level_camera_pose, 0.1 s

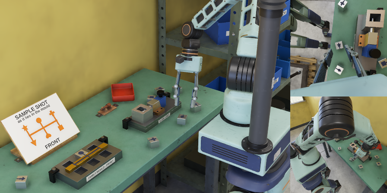R 135 903 1628, -11 93 -36, -95 0 31, 50. Base. Camera 987, -1 47 88, 100 3 0
R534726657489593464405500531050 B500500500

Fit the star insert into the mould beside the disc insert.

R533727656488593464405500531050
